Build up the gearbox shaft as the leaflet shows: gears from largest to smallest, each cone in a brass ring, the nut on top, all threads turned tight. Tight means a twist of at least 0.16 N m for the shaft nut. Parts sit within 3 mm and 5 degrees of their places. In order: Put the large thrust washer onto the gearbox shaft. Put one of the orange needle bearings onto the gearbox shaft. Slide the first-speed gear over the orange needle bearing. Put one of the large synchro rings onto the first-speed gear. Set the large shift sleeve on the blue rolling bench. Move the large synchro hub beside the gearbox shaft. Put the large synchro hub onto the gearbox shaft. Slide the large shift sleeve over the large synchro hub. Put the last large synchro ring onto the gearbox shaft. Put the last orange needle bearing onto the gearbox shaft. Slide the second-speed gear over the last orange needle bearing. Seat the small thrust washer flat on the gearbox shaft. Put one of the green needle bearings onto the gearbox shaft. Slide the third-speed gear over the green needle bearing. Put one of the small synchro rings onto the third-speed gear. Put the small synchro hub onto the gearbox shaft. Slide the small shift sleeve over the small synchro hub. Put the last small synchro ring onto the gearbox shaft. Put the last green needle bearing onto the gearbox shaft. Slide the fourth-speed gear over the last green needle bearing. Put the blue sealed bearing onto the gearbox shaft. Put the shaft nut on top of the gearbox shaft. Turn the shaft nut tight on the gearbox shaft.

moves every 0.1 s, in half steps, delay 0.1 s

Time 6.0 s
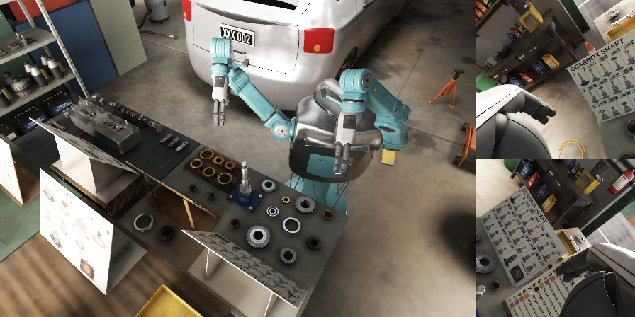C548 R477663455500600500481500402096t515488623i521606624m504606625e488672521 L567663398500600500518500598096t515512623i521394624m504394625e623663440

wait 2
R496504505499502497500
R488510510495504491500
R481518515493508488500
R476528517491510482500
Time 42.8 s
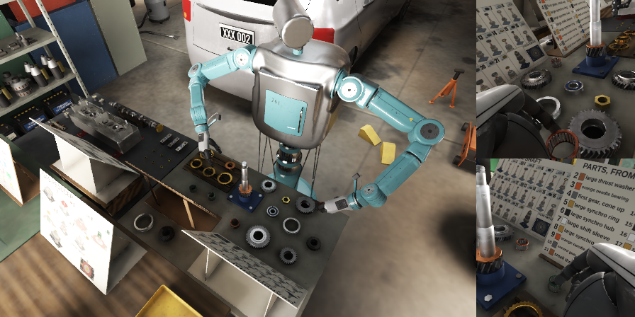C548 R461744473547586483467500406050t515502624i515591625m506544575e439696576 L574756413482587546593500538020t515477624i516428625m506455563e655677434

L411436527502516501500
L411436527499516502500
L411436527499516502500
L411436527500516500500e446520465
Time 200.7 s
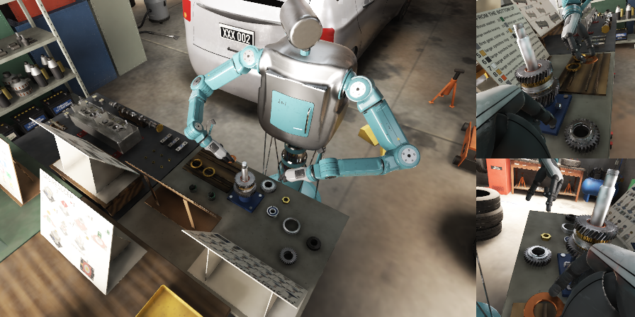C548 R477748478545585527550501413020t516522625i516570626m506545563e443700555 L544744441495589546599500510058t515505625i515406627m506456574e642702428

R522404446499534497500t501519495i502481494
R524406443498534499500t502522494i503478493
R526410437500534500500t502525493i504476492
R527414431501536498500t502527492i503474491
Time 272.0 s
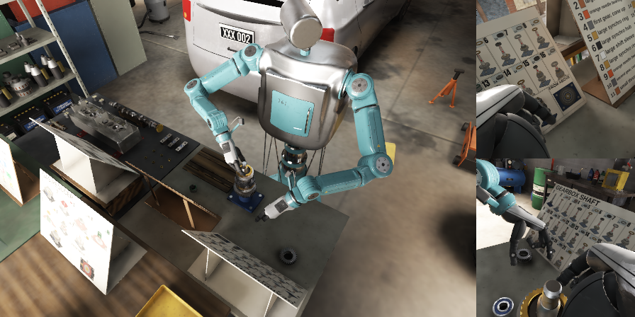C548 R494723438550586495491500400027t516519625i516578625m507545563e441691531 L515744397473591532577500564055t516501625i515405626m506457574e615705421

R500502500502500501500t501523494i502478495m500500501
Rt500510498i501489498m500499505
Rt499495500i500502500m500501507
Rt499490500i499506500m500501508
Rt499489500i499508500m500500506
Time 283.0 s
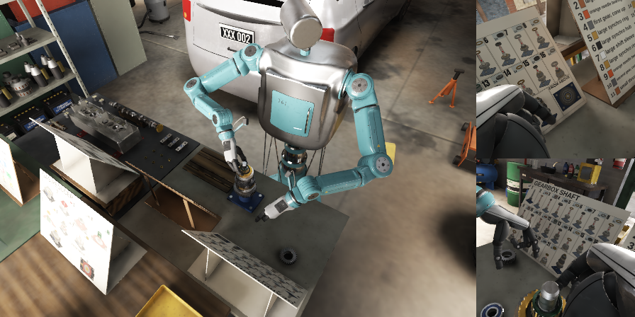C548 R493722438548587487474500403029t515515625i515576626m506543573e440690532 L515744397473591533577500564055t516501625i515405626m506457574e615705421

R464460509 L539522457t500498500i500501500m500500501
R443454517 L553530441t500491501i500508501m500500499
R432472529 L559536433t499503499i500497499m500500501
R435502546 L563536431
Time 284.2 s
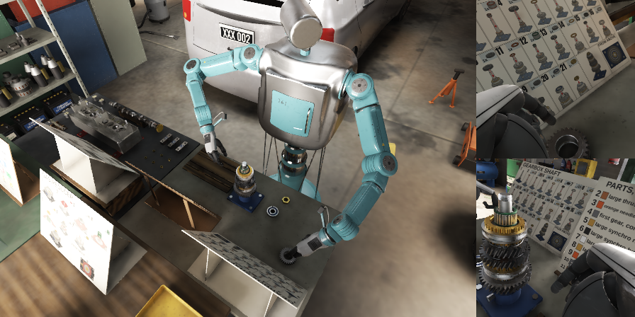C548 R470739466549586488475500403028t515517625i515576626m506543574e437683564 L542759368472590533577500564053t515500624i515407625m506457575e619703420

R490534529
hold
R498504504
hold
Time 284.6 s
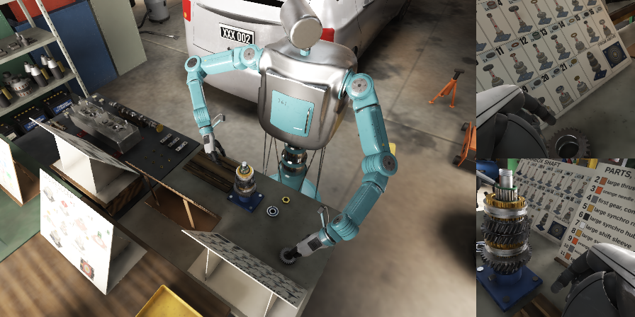C548 R468744471549586488476500403028t515517625i515576626m506543574e438682569 L542759368473591532577500564053t515500624i515407625m506457575e619703420

hold
L487514494
L475528488
L469540487
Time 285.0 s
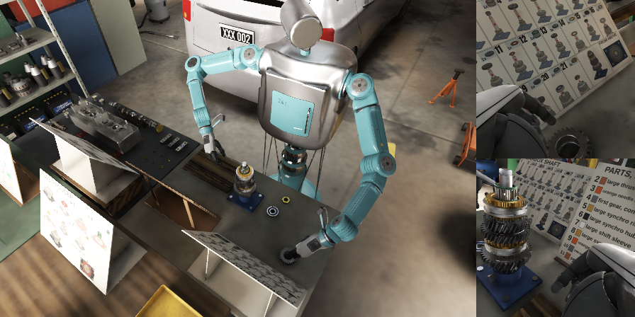C548 R468744471549587488476500403028t515517625i515576626m506543574e438682569 L540761367473590533577500564053t515500624i515407625m506457575e617703420

L474542489
L485542495
L495536497
L500524500
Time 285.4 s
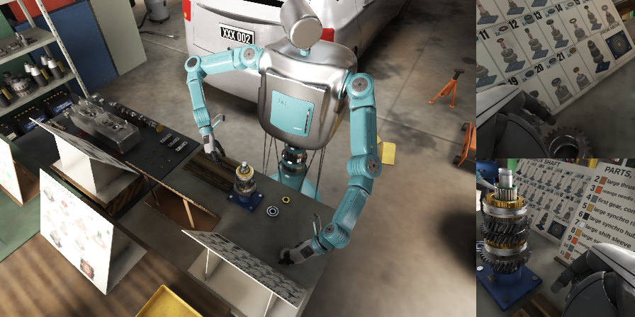C548 R468744471549586488476500403028t515517625i515576626m506543574e438682569 L536770365472590533577500564053t515500624i515407625m506457575e605704420

L500508500499500497500
hold
hold
hold
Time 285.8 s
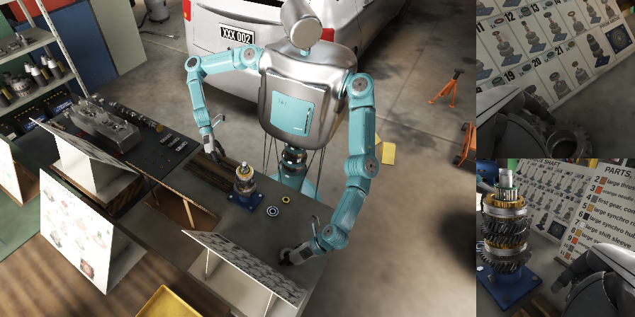C548 R468744471549586488476500403028t515517625i515576626m506543574e438682569 L536772365474591533577500564053t515500624i515407625m506457575e603705421

Lt500494500i500506500
hold
Lt500494500i500506500
Lt500494500i500506500
Lt500495500i500506500
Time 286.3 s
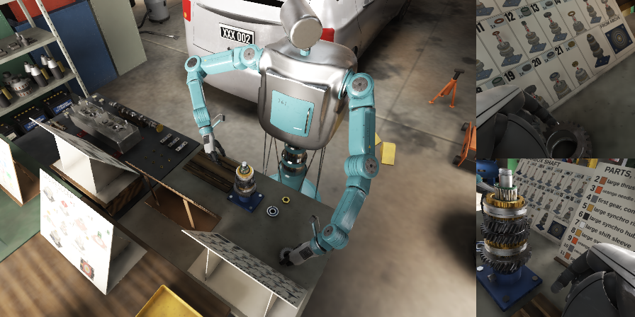C548 R468744471549586488476500403028t515517625i515576626m506543574e438682569 L536772365474591533577500564042t515493624i515414625m506457575e603705421

Lt500495500i500501500
Lt500493500i500508500m500500499
Lt502477497i502524497m500500497
Lt503462492i504539491
Lt503458490i504542489m500500497
Lt503457489i504543488m500500497
Lm500500497
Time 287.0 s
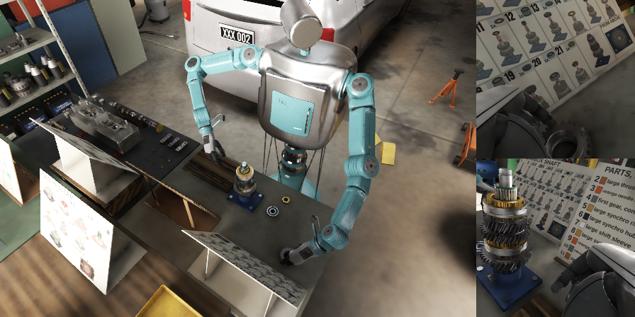C548 R468744471549586488476500403028t515517625i515576626m506543574e438682569 L536772365474591533577499564038t515490624i514416625m506456571e603705421

Lt504457488m500500497
Lm500500497
hold
L500498500m500500497
L498490499
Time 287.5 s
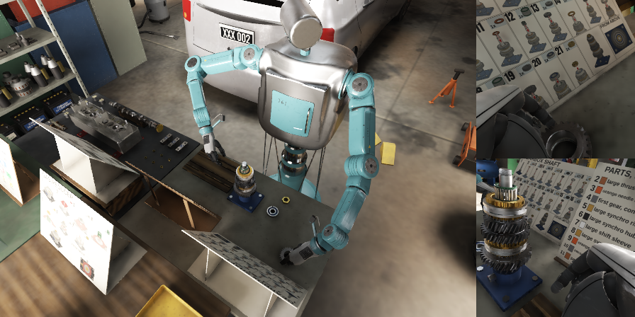C548 R468744471549586488476500403028t515517625i515576626m506543574e438682569 L536771365474591533577499564038t515489624i514416625m506456566e603705421

L498478499m500500497
L498460499
L497446505m500499498
L488434525e553488492
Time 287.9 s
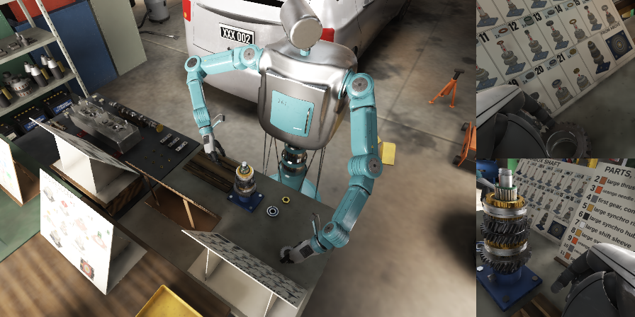C548 R468744471549586488476500403028t515517625i515576626m506543574e438682569 L535766365474591532577499564038t515489625i514416625m506456563e606704420

L475428546e556486494
L466422561501502503500e547484494
L462420568501504503500e535484493
L461418570
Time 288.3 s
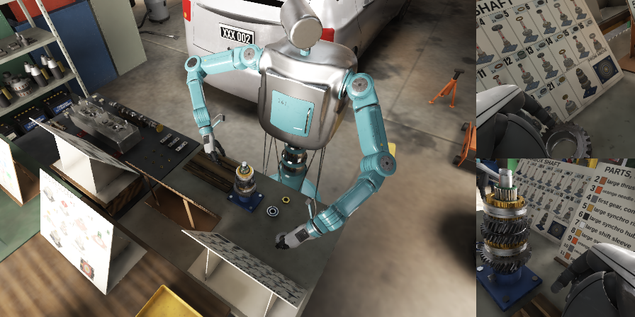C548 R468744471549586488476500403028t515517625i515576626m506543574e438682569 L529750377474591532578500563038t515489625i514416625m506455562e618701419

L461418570502504501500
R500498500 L459418569502504501500
L460422572
L458424573500504500500
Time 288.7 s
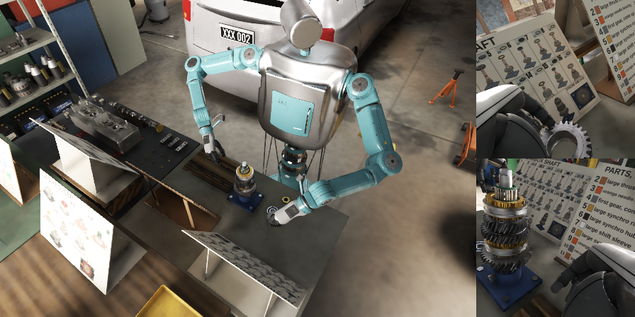C548 R468744471549586488476500403028t515517625i515576626m506543574e438682569 L521733391474591533579500562038t515489625i514416625m506455562e620698417

L458428577
L455430578502504501500
L456434581
L453438582500504500500
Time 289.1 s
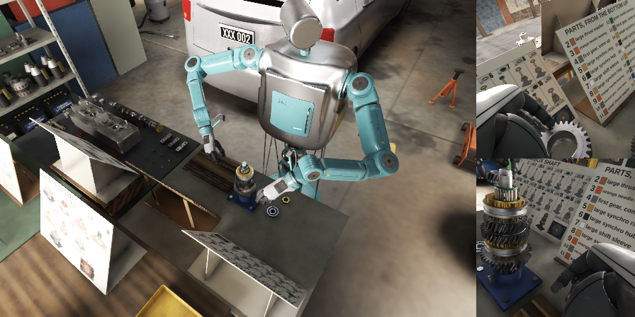C548 R468744471549586488476500403028t515517625i515576626m506543574e438682569 L512719407475591534580500560038t515489625i514416625m506455562e613696415

L452440584500504500500
L452442584t503457488
L454446584502504501500e435482497
L458458577
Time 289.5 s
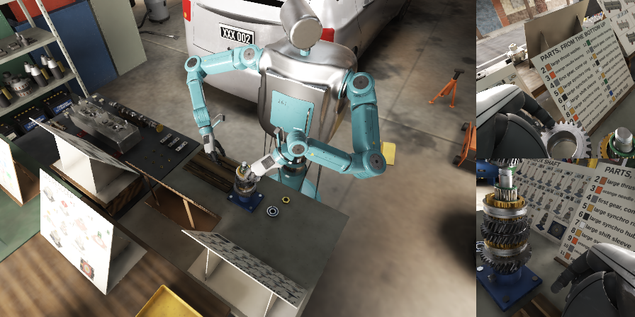C548 R468744471549586488476500403028t515517625i515576626m506543574e438682569 L502708425476591535581500558038t514489625i514416625m506455562e600693414

L462474568
L471496555500502500500
L478510540
L489512522
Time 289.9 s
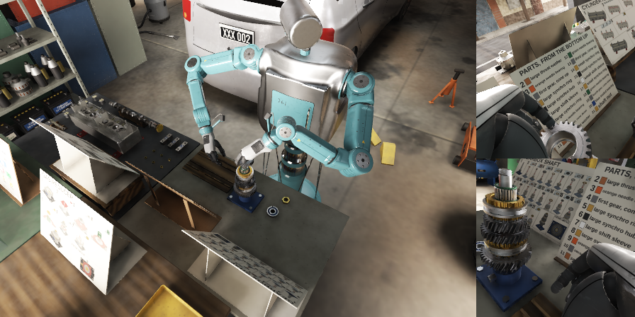C548 R468744471549586488476500403028t515517625i515576626m506543574e438682569 L495705436476591535582500557038t514489625i514416625m506455562e592693415

L496504507
hold
hold
L502512501
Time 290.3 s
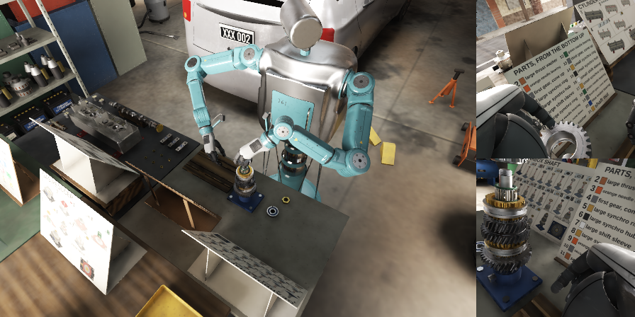C548 R468744471549586488476500403028t515517625i515576626m506543574e438682569 L494707437476591535582500557038t514489625i514416625m506455562e591694416

L504528500
L504536500
L503536499
L500528500
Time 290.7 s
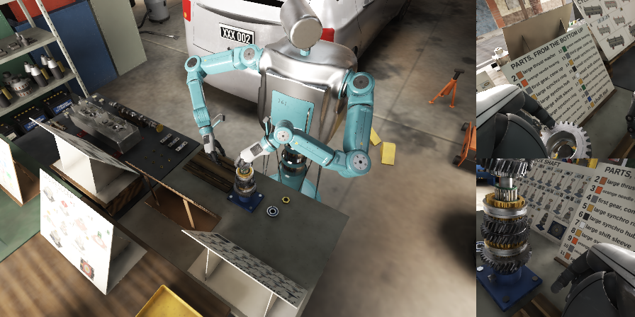C548 R468744471549586488476500403028t515517625i515576626m506543574e438682569 L495713438476590535582500557038t514489625i514416625m506455562e593697417

L500522500
L500524500
L500532500
L500530500
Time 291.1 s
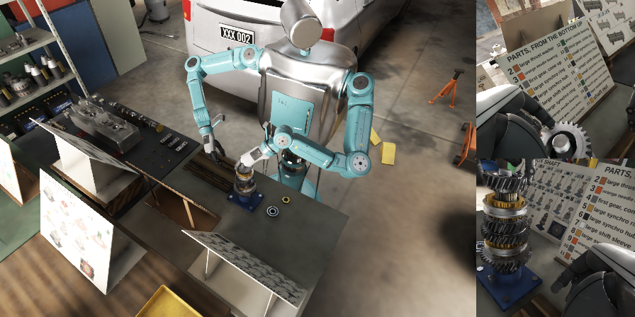C548 R468744471549586488476500403028t515517625i515576626m506543574e438682569 L495718438476590535582500557038t514489625i514416625m506455562e594699418

L500520500
hold
hold
hold
Lt501478497i503523497
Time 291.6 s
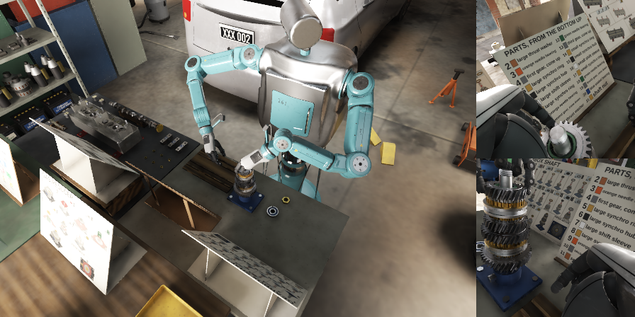C548 R468744471549586488476500403028t515517625i515576626m506543574e438682569 L495721438476590535582500557038t515489625i514416625m506455562e595701419

L500500500t499500500i500500501
Lt500501500i500499500
Lt500501500i500499500
Lt500501500i500499500
Lt500502500i500498500
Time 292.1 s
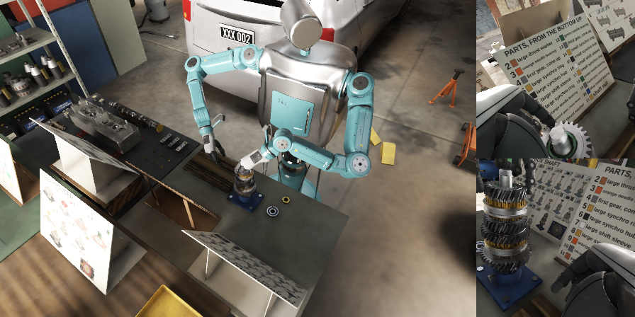C548 R468744471549586488476500403028t515517625i515576626m506543574e438682569 L495721438476590535582500557043t515493624i515413625m506455562e595701419

Lt500509500i500492500m500501504
Lt500508500i500492500m500501506
Lt500504500i500496500m500500506
Li501501500m500500506
Lt501499500i501503500m500500506
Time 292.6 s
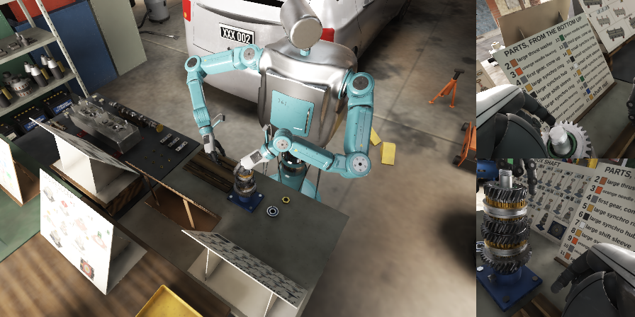C548 R468744471549586488476500403028t515517625i515576626m506543574e438682569 L495721438476591535582500557054t514500625i514406625m506456568e595701419

hold
L504490495
L512474486
L522462469
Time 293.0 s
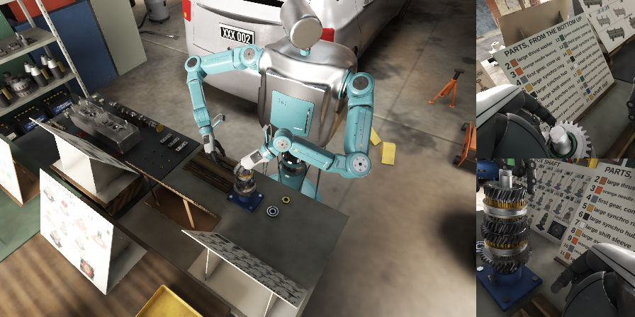C548 R468744471549586488476500403028t515517625i515576626m506543574e438682569 L495721437476591535582500557051t515499625i515409625m506456574e595701419

L533456451
L544474446496500498500e545472477
L553512455490500493500
L553550473485502490500
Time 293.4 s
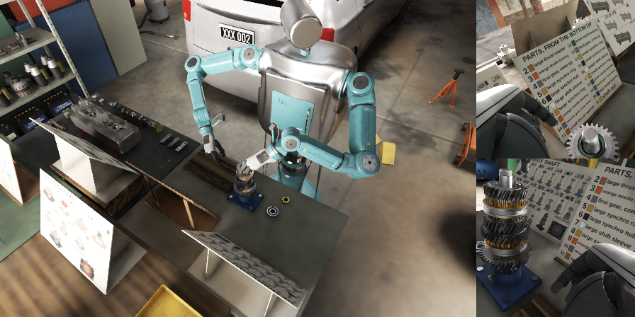C548 R468744471549586488476500403028t515517625i515576626m506543574e438682569 L502713429476591534582500557051t515499625i515409625m506456574e601696415

L547576490481502489500
L542588501482502487500
L540592504482502487500
L540592504482502487500
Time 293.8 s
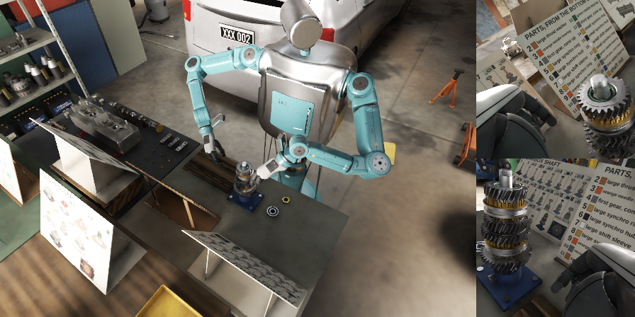C548 R468744471549586488476500403028t515517625i515576626m506543574e438682569 L512727425484596523583500556051t515499625i515409625m506456574e611699417

L540592504479502488500
L541592502479502488500
L540590504481502489500e526520519
L536580504484502488500
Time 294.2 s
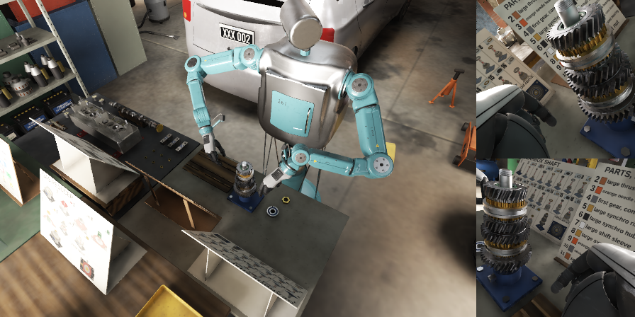C548 R468744471549586488476500403028t515517625i515576626m506543574e438682569 L521747425493599510584500555051t515499625i515409625m506456574e617705421

L530564503487502491500
L517540502492502494500
L509518500
hold
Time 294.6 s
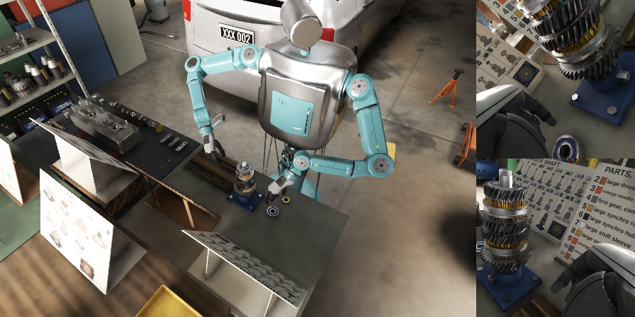C548 R468744471549586488476500403028t515517625i515576626m506543574e438682569 L527760426500600501584500554051t515499625i515409625m506456574e620708424

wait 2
Li500499500m500500501
Lt500503500i502495500m499499512
Lt500508500i505491500m499486535
Lt500511499i506489499m499463546
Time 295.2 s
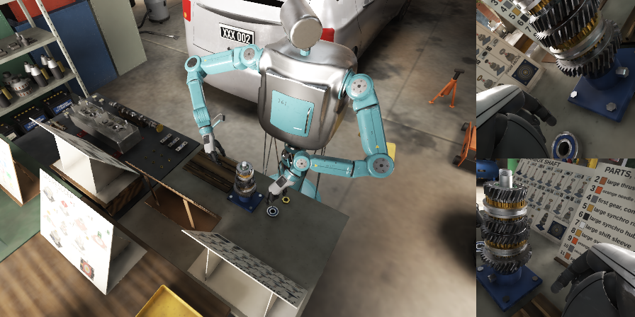C548 R468744471549586488476500403028t515517625i515576626m506543574e438682569 L528761426500600500585500553055t515501625i517405626m505457583e620708424

Lt500510498i506492499m501443535
Li504495499m501454515
Lm501473501
Lm501490499
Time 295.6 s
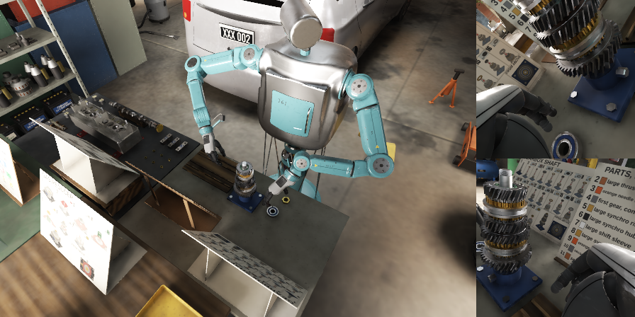C548 R468744471549586488476500403028t515517625i515576626m506543574e438682569 L528761426500600500585500553096t515511623i523395624m506404626e620708424

hold
hold
hold
L496506494t500493502i500502501m500502500
L494510486t500487501i500507501m500508500
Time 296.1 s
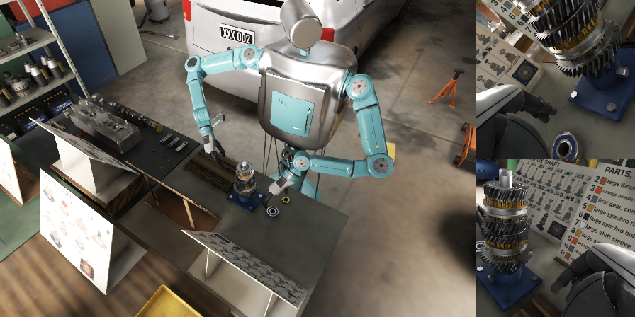C548 R468744471549586488476500403028t515517625i515576626m506543574e438682569 L528761426500600500585500553096t515512623i524394624m507394625e620708424

L493512483t500484501i500511501m500512500
L493512483t500488500i500512500m500512500
L493512483t500495500i500511500m500512500
L493514483t500496500i500504500m500505500
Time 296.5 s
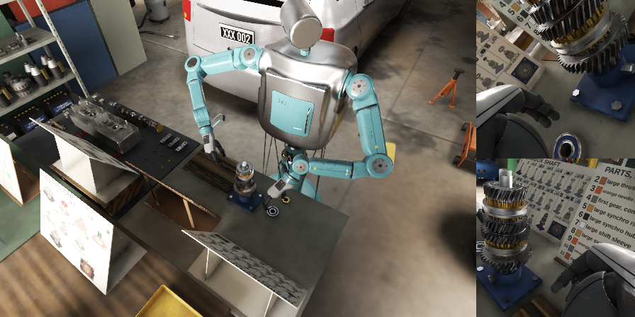C548 R468744471549586488476500403028t515517625i515576626m506543574e438682569 L526763422500600501585499553072t515495624i524408625m507407625e619708424

L493514483499500502500t500499500i500499500m500501500
L495514484t500493500i500502500m500502500
L495518487t500499500i500502500
L496524489t500496500
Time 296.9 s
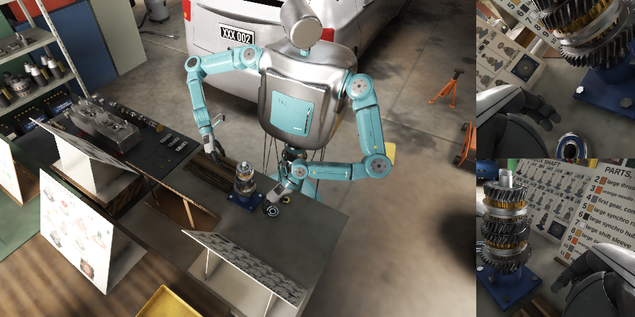C548 R468744471549586488476500403028t515517625i515576626m506543574e438682569 L525766419500600500585500553064t515491624i524411626m506412625e618709425

L496532494t500502500i500502500
L499534497
L500524500
hold
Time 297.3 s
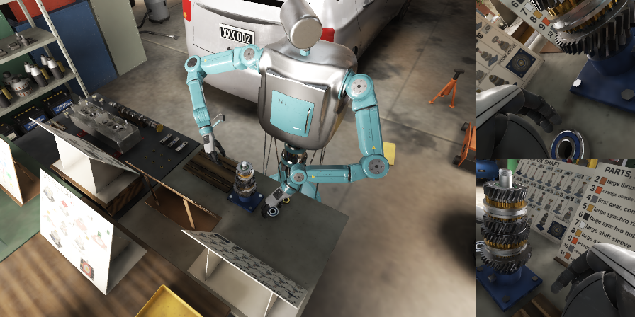C548 R468744471549586488476500403028t515517625i515576626m506543574e438682569 L524772417500600500585500553063t515491624i524413626m506413625e617710426

hold
hold
Lt500495500i500504500m500505500
hold
L500498500i500505500m500505500
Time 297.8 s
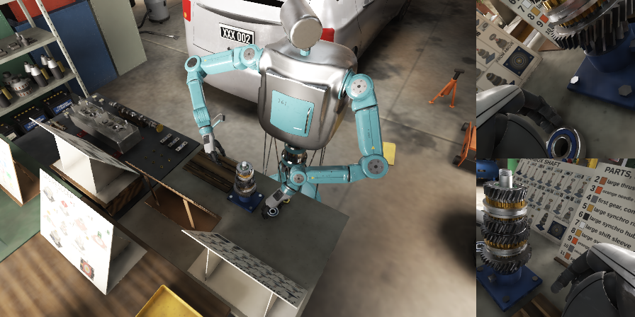C548 R468744471549586488476500403028t515517625i515576626m506543574e438682569 L524773418500600500585500553059t515490624i524416626m506416625e617711426

Lt500496500i500505500m500505500
Lt500496500i500505500m500505500
Lt500496500i500505500m500505500
Lt500496500i500505500m500505500
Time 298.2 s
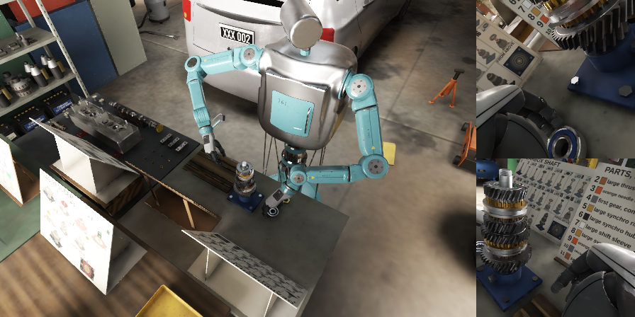C548 R468744471549586488476500403028t515517625i515576626m506543574e438682569 L524773418500600500585500553047t515486625i524423626m506423626e617711426

Lt500495499i500502499m500502499
Lt501485498i499506499m500506498
Lt501475495i499510498m500510497
Lt502474494i499512498m500512497
Lt502474494i499514498m499514497
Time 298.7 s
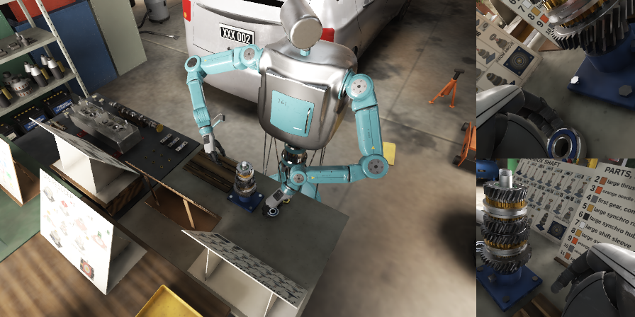C548 R468744471549586488476500403028t515517625i515576626m506543574e438682569 L524773418500600500585500553045t515483624i524423625m506423625e617711426

Li499515498
hold
Lm500513496
L500496500
L500478500
